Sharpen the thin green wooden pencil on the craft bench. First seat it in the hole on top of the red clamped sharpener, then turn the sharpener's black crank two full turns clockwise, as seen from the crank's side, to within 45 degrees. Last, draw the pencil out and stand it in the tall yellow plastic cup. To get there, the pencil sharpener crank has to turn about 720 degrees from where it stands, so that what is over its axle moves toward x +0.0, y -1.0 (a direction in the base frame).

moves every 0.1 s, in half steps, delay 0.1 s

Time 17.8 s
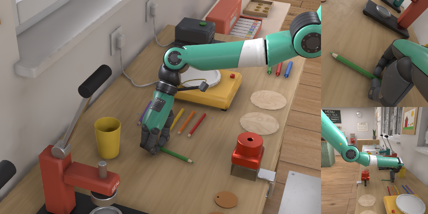C533 R503721530500600500445500417000t524544633i527570635m509554592

Rm500500496
Rm500500496
Rm500500496
hold
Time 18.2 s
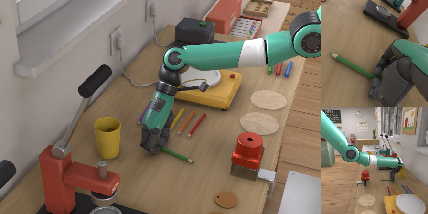C533 R503721530500600500445500417000t524545632i527569635m509555586

R503502501
R503500501
R501494502
R501486502
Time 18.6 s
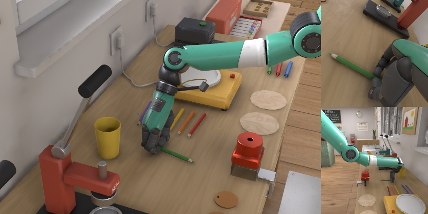C533 R503721530500600500445500416000t524545632i527569635m509554585

R502474499501500502500t501503500i501497499m500500499
R501460497504502503500t501503499m500500498
R504450495510504506500t501504499i501496498m500501497
R511438494514508511500t500505499i500495498m500501497
